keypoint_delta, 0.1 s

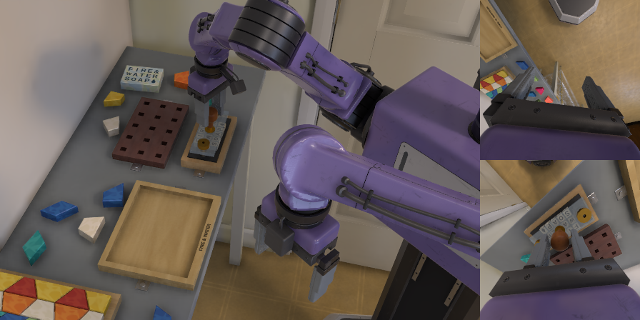R -23 878 1006, 0 100 0, -63 0 -78, 42. L 104 694 479, 0 100 0, 68 0 -73, 94. Camera 973, 4 71 70, 100 -5 0

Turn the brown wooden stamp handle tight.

R500500500464500514535500486 L500500500500500500500500500
